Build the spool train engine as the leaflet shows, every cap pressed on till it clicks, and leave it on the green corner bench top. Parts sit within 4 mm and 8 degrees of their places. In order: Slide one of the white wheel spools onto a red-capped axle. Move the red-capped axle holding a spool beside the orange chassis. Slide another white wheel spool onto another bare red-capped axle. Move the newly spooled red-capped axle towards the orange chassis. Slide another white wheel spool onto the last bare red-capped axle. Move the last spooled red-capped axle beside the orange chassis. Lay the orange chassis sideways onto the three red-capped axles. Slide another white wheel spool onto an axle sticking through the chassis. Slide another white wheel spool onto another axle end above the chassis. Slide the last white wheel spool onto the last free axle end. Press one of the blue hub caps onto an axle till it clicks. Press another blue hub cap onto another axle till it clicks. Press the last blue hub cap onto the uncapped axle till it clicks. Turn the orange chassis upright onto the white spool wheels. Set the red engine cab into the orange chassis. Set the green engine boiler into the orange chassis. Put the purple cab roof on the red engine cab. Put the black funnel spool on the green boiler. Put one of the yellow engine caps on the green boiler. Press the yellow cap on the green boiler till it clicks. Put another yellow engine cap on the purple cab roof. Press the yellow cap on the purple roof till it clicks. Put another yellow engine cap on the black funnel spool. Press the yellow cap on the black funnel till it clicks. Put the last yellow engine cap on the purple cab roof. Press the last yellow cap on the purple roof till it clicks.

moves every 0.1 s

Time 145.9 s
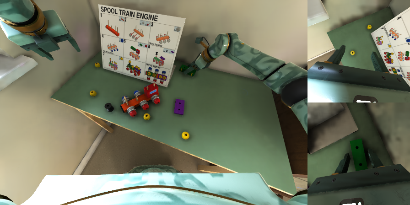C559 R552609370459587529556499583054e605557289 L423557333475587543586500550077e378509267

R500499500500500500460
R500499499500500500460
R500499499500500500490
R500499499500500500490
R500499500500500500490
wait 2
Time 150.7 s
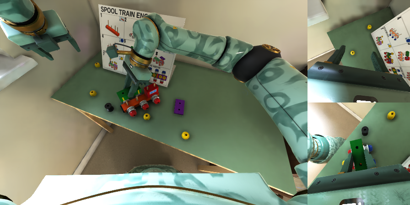C559 R475586311458587475449500586033e567546305 L423557333475587543586500550077e378509267

R500516499
R501515500
R501511500
R500508499
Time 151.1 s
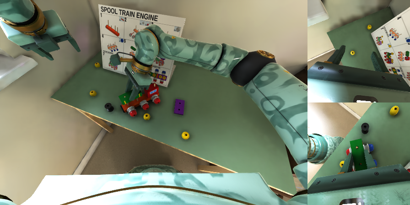C559 R475592311458587475449500586033e567550304 L423557333475587543586500550077e378509267

R500505499
R500503500
R500503500
R500502499
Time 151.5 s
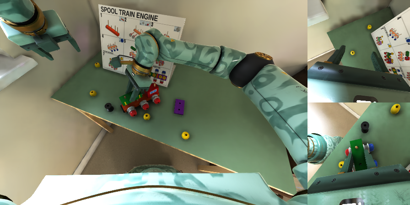C559 R475594311458587475449500586033e567551304 L423557333475587543586500550077e378509267

hold
hold
R500507500
R500514500
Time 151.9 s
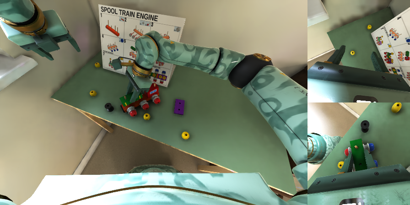C559 R475597311458587475449500586033e567552304 L423557333475587543586500550077e378509267

R500515499
R501511499
R501507500
R500505500500500500521
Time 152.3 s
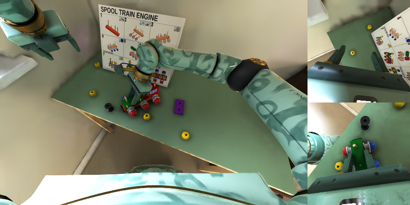C559 R475601311458587475449500586034e567555303 L423557333475587543586500550077e378509267

hold
hold
hold
hold
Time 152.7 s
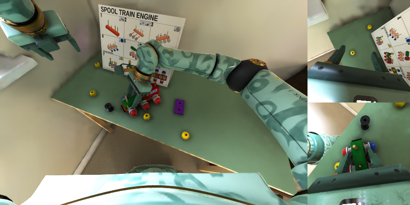C559 R475602311458587475449500586054e567555303 L423557333475587543586500550077e378509267

hold
hold
R500482499
R501463499500499500500
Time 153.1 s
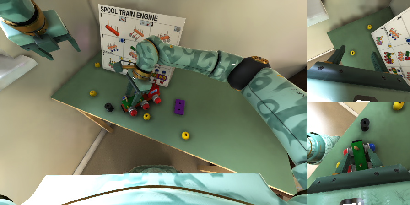C559 R475596311458587475449500586054e567553303 L423557333475587543586500550077e378509267

R501452498500495500500e498476505
R505451498500491500500
R522466497500487500500
R540486496500484500504
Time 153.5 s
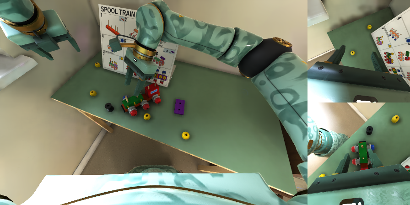C559 R482579310462587469436499577055e569542305 L423557333475587543586500550077e378509267

R549505496499483500500
R551517497499482500500
R551523496500482500500
R551524496500482500504
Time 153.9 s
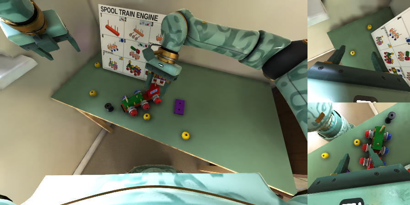C559 R504586309471587460418499558062e584542302 L423557333475587543586500550077e378509267

R551525496500482499500
R551525497500483499500
R548526497500483499500
R544526497500484499500
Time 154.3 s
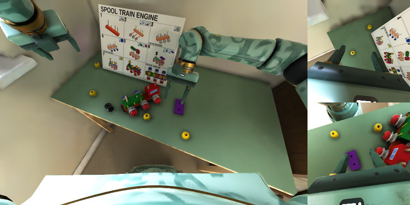C559 R525597307483587454406500535062e596542297 L423557333475587543586500550077e378509267

R532523497499488499500
R520519498500492499503
R509511499500495499500
R503503500
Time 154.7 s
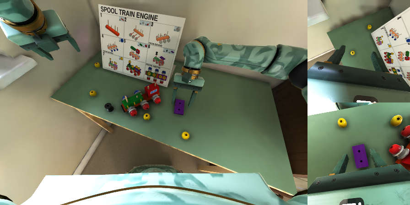C559 R532604307489587452403501524065e599543295 L423557333475587543586500550077e378509267

hold
hold
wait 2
R500509500
R500518500
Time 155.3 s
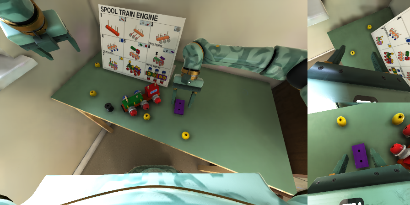C559 R533606307489587452403501524065e599544296 L423557333475587543586500550077e378509267

R500517500
R500511500
R500507500501499500500
R500505500
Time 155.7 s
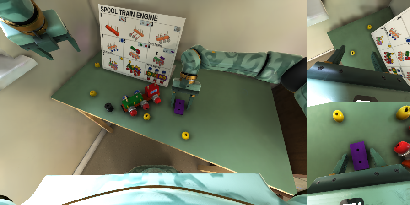C559 R533611307489587452403501523065e598547296 L423557333475587543586500550077e378509267

hold
hold
R500499499500500500460
R500499499500500500460
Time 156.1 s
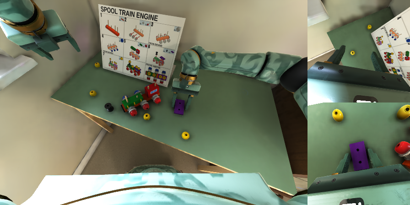C559 R532612307489587452403501523043e598547296 L423557333475587543586500550077e378509267

R500499500500500500460
R500500500500500500490
R500500499500500500490
R500499499500500500490
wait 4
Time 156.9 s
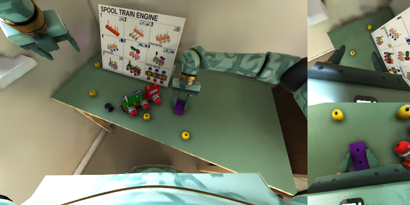C559 R532612307489587452403501523043e598547296 L423557333475587543586500550077e378509267

R494486503500504500500
R487472506500510500500
R481468509500517500500
R477470511500524501500
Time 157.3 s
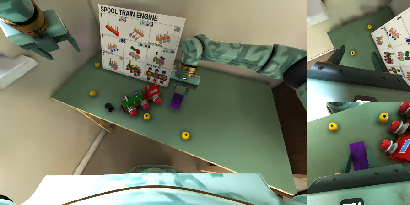C559 R526601311480587455409501542043e597544296 L423557333475587543586500550077e378509267

R475472513500528501500
R474474513500528501500
R474475513500527500500
R476477513500525500500
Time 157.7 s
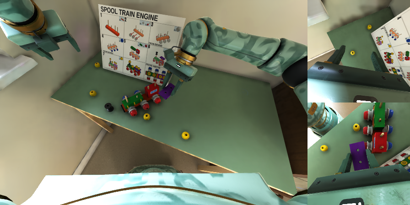C559 R515589317464587468434500575043e597544297 L423557333475587543586500550077e378509267

R481482511500520500500
R487488507500514501500
R494493503500507501500
hold
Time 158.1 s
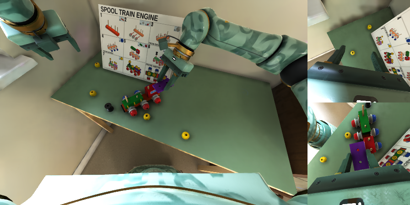C559 R510585320458587474448500586043e595544297 L423557333475587543586500550077e378509267

hold
hold
R490500503
R479501507500501499500
R474501509
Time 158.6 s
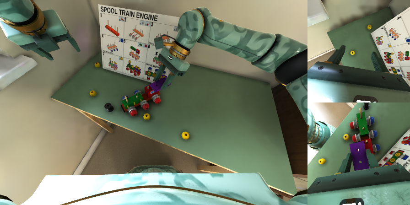C559 R506585321458587474448501586043e591543299 L423557333475587543586500550077e378509267

R476501509
R484505506
R491508503
R497507501
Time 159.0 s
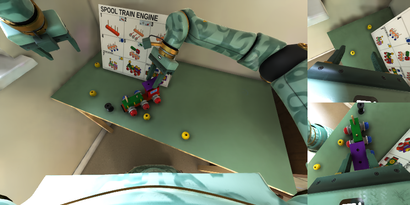C559 R498588324458587475449501586043e583544302 L423557333475587543586500550077e378509267

R500505500
R500504499
R500503499
hold
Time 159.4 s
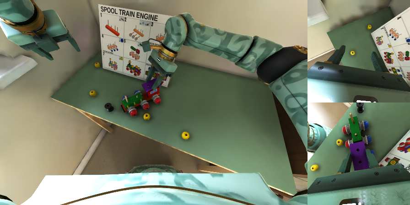C559 R498590324458587475449500586043e583545302 L423557333475587543586500550077e378509267

hold
hold
R500505500
R500510500500500500521
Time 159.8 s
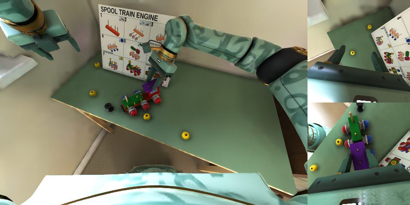C559 R498591324458587475449500586043e583546302 L423557333475587543586500550077e378509267

R500508499
hold
hold
hold
hold
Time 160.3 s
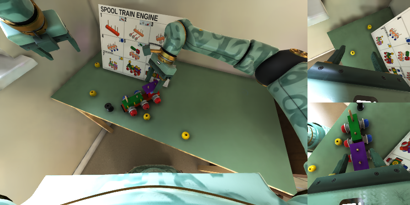C559 R498593324458587475449500586064e583547302 L423557333475587543586500550077e378509267

R493486497501501500500 L500489508
R484474494501502499500 L500479517
R470477488501503498500e477492506 L500473522e513484507
R458488484502505497496 L500470524
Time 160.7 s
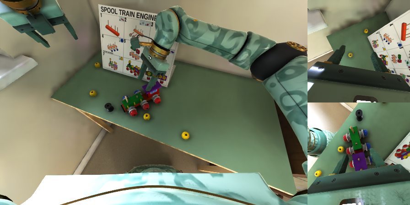C559 R488585321459588478452500588063e578544303 L423548341475587543586500551077e381505269

R453495482502506496500 L500471524
R453498482502506496497 L500474521
R452500482502507496500 L500480516
R452501481502507496497 L500485511
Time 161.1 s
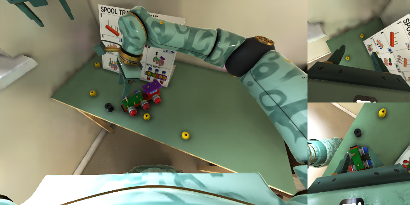C559 R467585314463592484461500592053e560542305 L423538350475587543586500551077e387500273

R453506481502506496500 L500492505
R456513483502506496500
R465524487502506497500
R475531491502506497500
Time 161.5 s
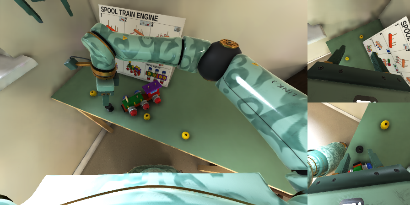C559 R450592307468594490470500595054e541542303 L423537350475587543586500551077e389499274

R487530495502505498500
R495523498501503499497
R499513500
hold
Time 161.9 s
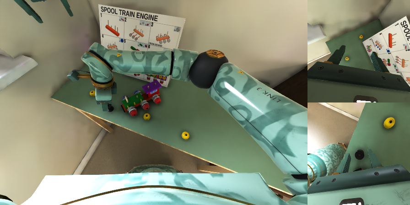C559 R447601307469595492473500596051e536547301 L423537350475586543586500551077e389499273

hold
hold
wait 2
R501513499
R501526499e499518496
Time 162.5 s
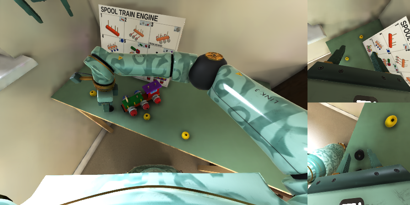C559 R447605307469595492473500596051e536549300 L423537350475586543586500551077e389499274

R500525499e498518496
R500518499e498512497
R500511500
R500505500
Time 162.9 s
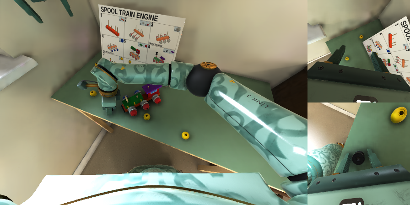C559 R447612306469595492473500596051e535554299 L423537350475586543586500551077e389499273

hold
hold
R501500500500501499460
R501500500500501499460
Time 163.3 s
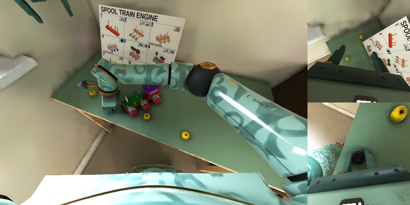C559 R447612307470595492474500596030e535554299 L423537350475586543586500551077e389499273

R500500499500500500466
R500500499
L500499500
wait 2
R504485500500499500500
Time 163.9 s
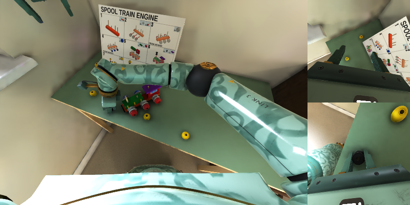C559 R447612306469595492474500596030e535554299 L423537351475586543586500551077e389499274

R508470501500497500500
R515461502500495500500
R522459502500493500500
R527459503500493500500
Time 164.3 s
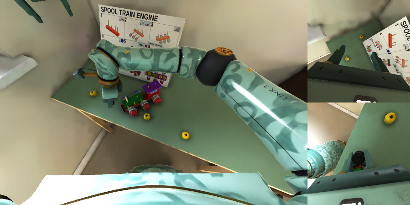C559 R454597308470595491467499594030e542545303 L423537351475586543586500551077e389499274

R529461504499493500500
R531462505499492499500
R532466505500492499500
R532481505500492500500
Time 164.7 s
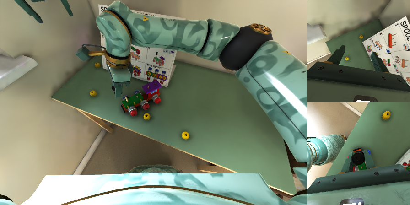C559 R467581310471595487457499590030e554535305 L423537351475586543586500551077e389499274

R529498504500493500500
R519511503499495500500e515510501
R507516501499497499500
R501511500
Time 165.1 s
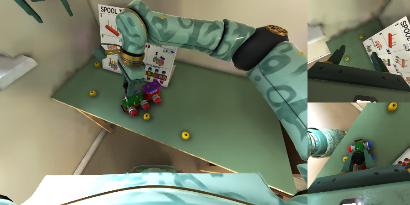C559 R475584311473595484450500587030e561537306 L423537350475586543586500551077e388499273

R500503499501499500500
hold
hold
R493500496
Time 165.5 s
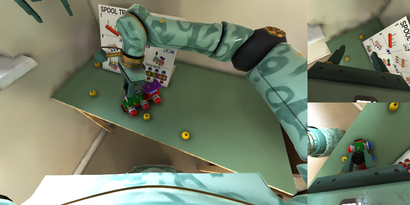C559 R475585311473595484449500586030e561537306 L423537350475586543586500551077e389499273

R487501492
R489504493
R494505496
R497505498
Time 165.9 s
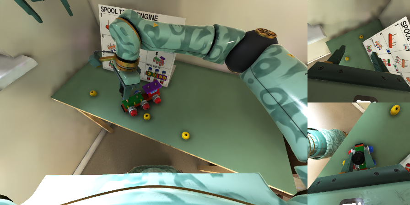C559 R471586308473595484449500586030e557538306 L423537350475586543586500551077e389499273

R499504499
R500504500
R501503500
R501502500
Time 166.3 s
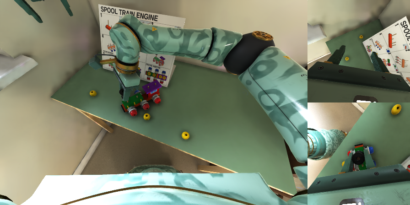C559 R471588308473595484449500586030e557540306 L423537350475586543586500551077e389499273

hold
hold
hold
R500509499
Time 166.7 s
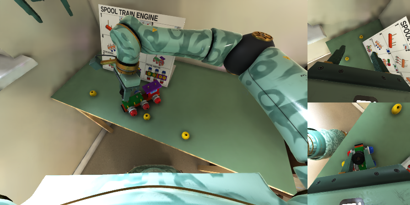C559 R471589309473595484449499586030e557540306 L423537350475586543586500551077e389499273

R500519499
R500520500
R500516500
R500511499
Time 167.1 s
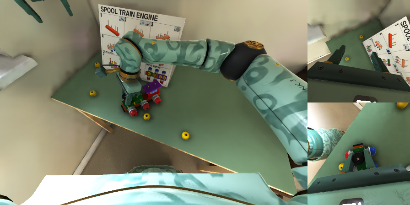C559 R471597308473595484449500586030e557544305 L423537350475586543586500551077e389499273

R500506500500500500521
hold
hold
hold
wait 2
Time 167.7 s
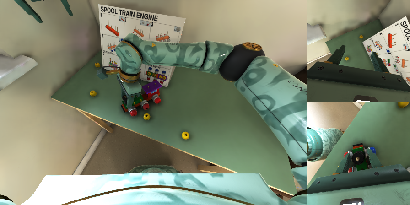C559 R471598309473595484449500586051e557545305 L423537350475586543586500551077e389499273

R500482499
R501463498
R505453496500497501500
R511455493499494502500
